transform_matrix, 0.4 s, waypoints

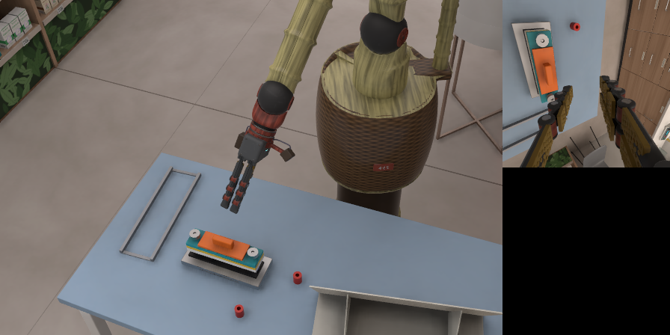R 499 -423 300, 39 -41 -82, 80 -30 52, 40. Base. Camera 1523 -297 1489, -69 -5 -72, 1 100 -8
matrix: 0.464 0.797 0.388 0.499 0.860 -0.301 -0.412 -0.423 -0.212 0.524 -0.825 0.300; gripper: 0.040
base: 0.000 0.000 0.000

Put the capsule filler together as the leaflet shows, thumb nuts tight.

matrix: 0.464 0.796 0.387 0.497 0.860 -0.301 -0.412 -0.423 -0.212 0.525 -0.825 0.300
